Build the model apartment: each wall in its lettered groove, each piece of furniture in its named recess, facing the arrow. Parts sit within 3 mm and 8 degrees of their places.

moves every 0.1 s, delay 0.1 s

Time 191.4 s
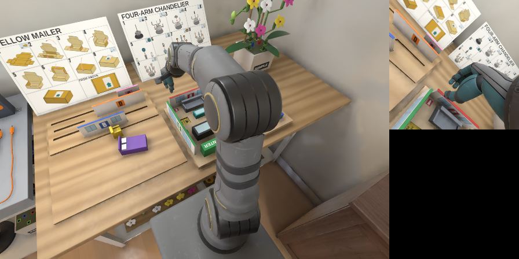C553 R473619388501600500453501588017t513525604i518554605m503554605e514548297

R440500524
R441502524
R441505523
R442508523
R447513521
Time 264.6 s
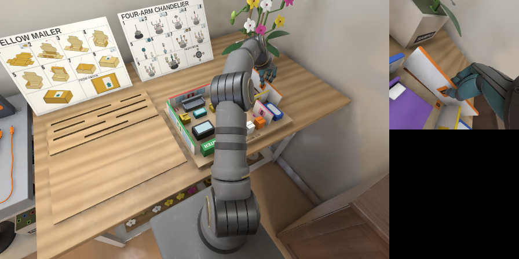C553 R580632415506600492590498543004t513530604i518546606m504548606e526574332

hold
hold
R499500500501500498500
R499501501502499495500
R499502501502499493500
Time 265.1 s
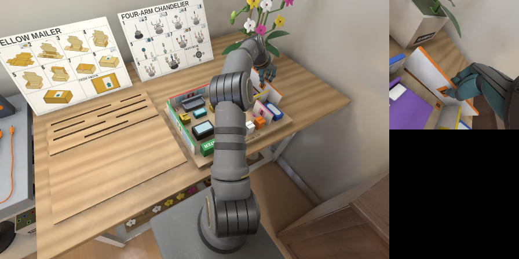C553 R579632415508599493590496543004t513530604i518546606m504548606e525574332

R499502500
R499503500
R500504500
R500505500
R501504498
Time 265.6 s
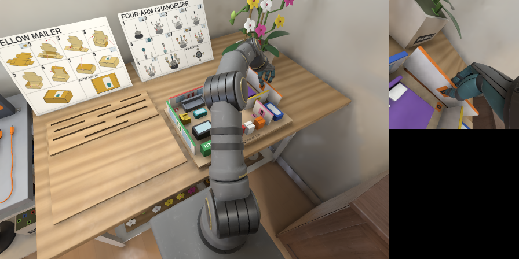C553 R579634415513599495590490543004t513530604i518546606m504548606e522574332

R501503498
R500503499499500499500t501507498m500498499
R499504501498500499500
R498505502497500499500
R499504502498500499500
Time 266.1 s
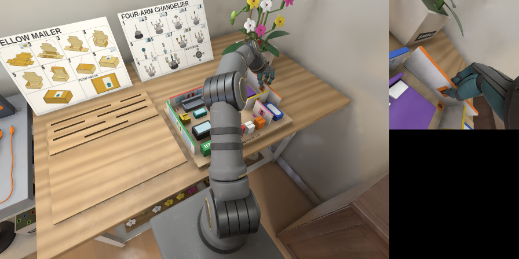C553 R579636415514599493590490543004t512530604i518546606m504548605e522575333

hold
R500499500501500500500
hold
hold
hold
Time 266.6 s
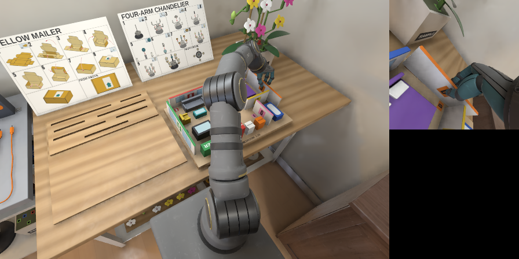C553 R576635412514599493590490542004t512530604i518546606m503548605e517575331

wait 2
R500499499
R501498498500500501500
hold
R500501500498500500500
R498503502497500499500
R498505503497500498500
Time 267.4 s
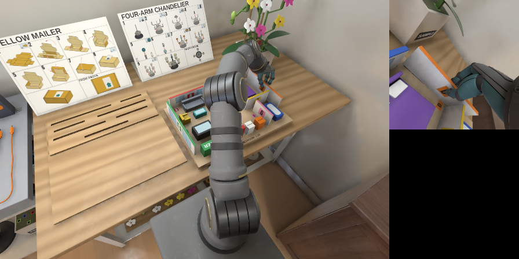C553 R576635411514599492590491542004t512530604i518546606m503548605e517574331

hold
R499504501
R500500500t503507498
hold
hold
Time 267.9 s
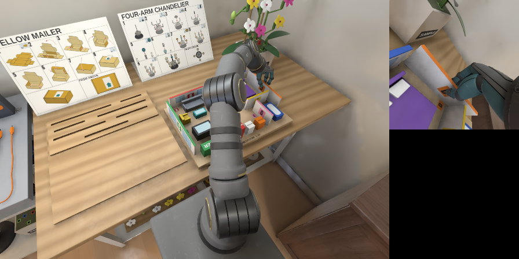C553 R576635412515598490590490542004t512530604i518546606m503548605e517576332

hold
R500500500
hold
R500500500501500501500
R500497500
R500495500
R500493500
R500492500
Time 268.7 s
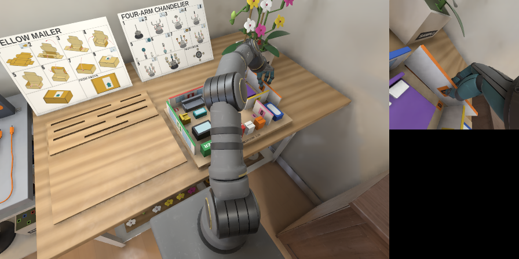C553 R579635415515599491590491544004t513530604i518546606m504548605e522576333

R500493500
R500494501500500499500
hold
hold
hold
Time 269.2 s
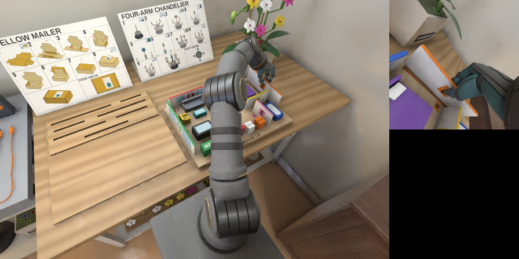C553 R579633415515598491589490544004t513530604i518546606m504548605e522575333

hold
R500501500500499501500
R500502500500498502500t501506499m500498499
R500502500
R500502500
R500503500500499500500
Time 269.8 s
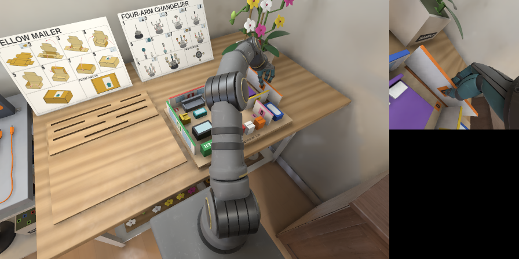C553 R579634415514599491589492545005t513529605i518546606m503547605e523575333

R500504500
R501504499
R501503498499500499500
R501503499498500499500
R500504500498500499500
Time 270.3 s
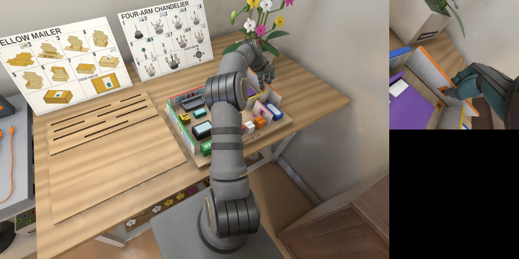C553 R579635415515598491588491546005t513529605i518546606m503547605e523575333

R499506501498500499500
R500500500500500500500
R500499499500500500500
hold
hold
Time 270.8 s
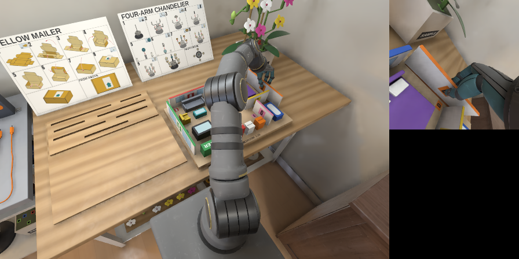C553 R580636415515598489588491546005t513529605i518546606m503547605e523576333

R500499500
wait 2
R500498500
R500496500
R500494500500501503500
R500493501501502506500
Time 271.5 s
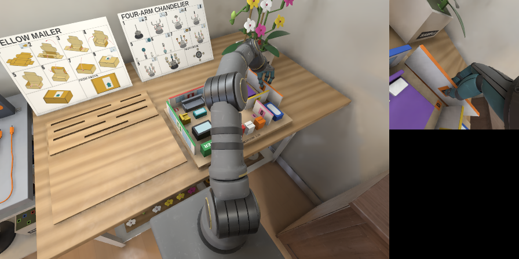C553 R580635415515598489588491546005t513529605i518546606m503547605e523576333

R500494502502501506500
hold
hold
R500500500
hold
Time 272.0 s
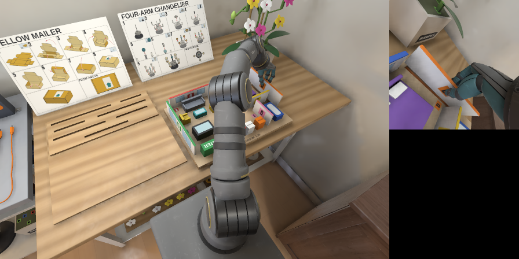C553 R579633415509599491589496545005t513529605i518546606m503547605e525575333

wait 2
R500500500
R500502500499501501500
R500504500
R500505501t500507498m500499500
R500505500
R500504499
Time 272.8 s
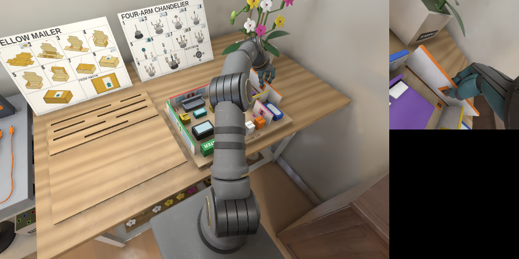C553 R579635415508599490590497544005t513529605i518546606m503547605e525576333

R501504498
R500503499499500499500
R500504500498500498500
R499505502497500498500
R499504502
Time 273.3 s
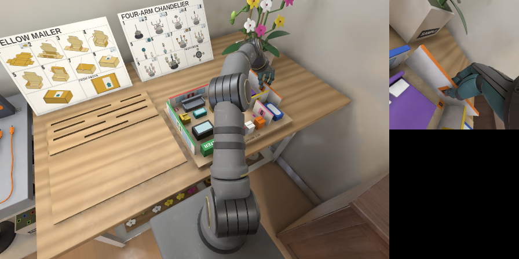C553 R580637415510599488590496544005t512529605i518546606m503547605e525576334

hold
R500500500500500500500
hold
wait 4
R499497500501500501500t502507498
R499494500
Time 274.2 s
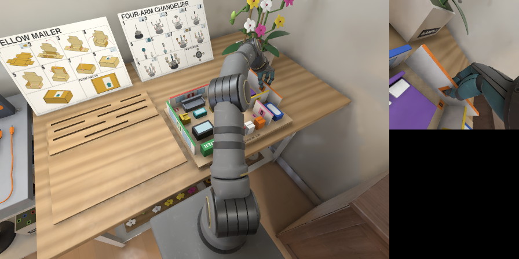C553 R576636412510599487590496543004t512530605i518546606m503548606e520577332

R500492500
R500492500
R499494501500500499500
R498495502500500498500
hold
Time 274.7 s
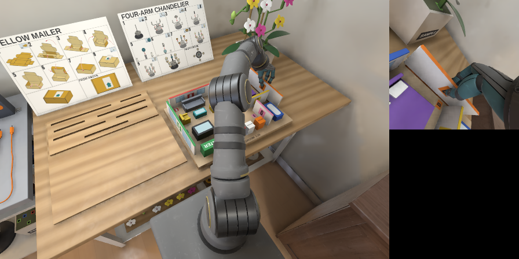C553 R579634415510599488590497544004t512530605i518546606m503548606e525576334

hold
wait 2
R500500500500501500500
R501501500500502500500
R501502500
R501503499
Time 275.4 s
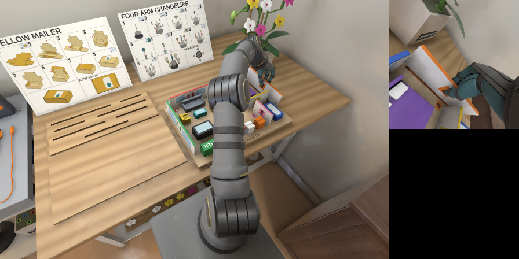C553 R579634415511599488590495544004t512530605i518546606m503548606e525577334

R500504499
R500504499
R500504499
R501503499
R500503499499500499500
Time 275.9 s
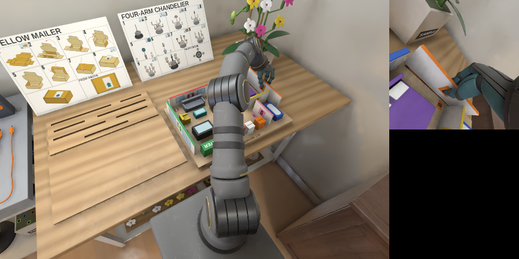C553 R579636415511599488590495543004t512530605i518546606m503548606e524578334

R500503500498500499500
R499505502498500499500
R499505502498500499500
hold
R500499500500500500500
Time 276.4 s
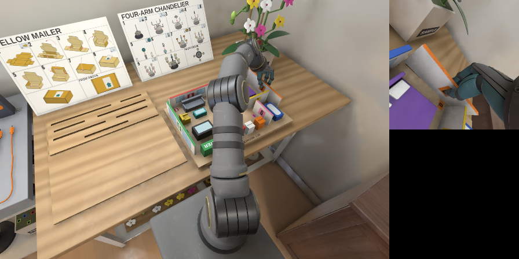C553 R576636412512598486591495541004t512530605i518546606m503548606e520578333

hold
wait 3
Rt503507498i500495498m500498499
hold
R499497499
R499494499
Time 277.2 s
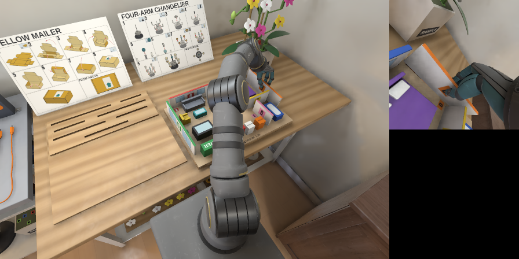C553 R580637415512598486590495543004t513530605i518546606m503548606e524579335

R500492500
R500492500
R499494501
R498496501501500499500
hold
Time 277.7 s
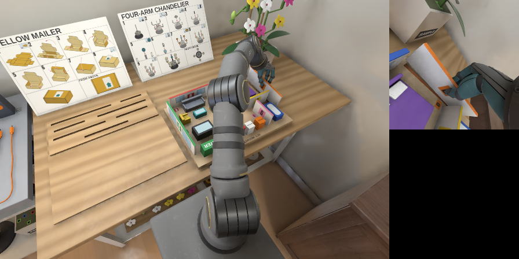C553 R579634415512598486590495543004t513530605i518546606m503547605e524578335

hold
R500499500
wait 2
R502500498498498501500
R504501495497497501500
R504501495498497501500
